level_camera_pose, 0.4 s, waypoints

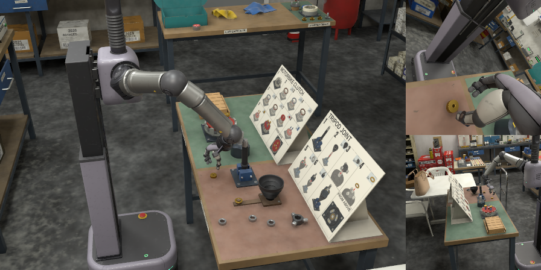R 18 1061 1529, 0 100 0, -64 0 77, 40, tips 13 13 105, 20 66 105, 5 65 105, -8 34 55. Base. Camera 1123, -1 52 86, 100 2 0
R504765632500600500436500577040t500500500i500500500m500500500r500500500 B500500500

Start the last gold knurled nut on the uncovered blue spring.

R504778632500600500436500577040r500500499
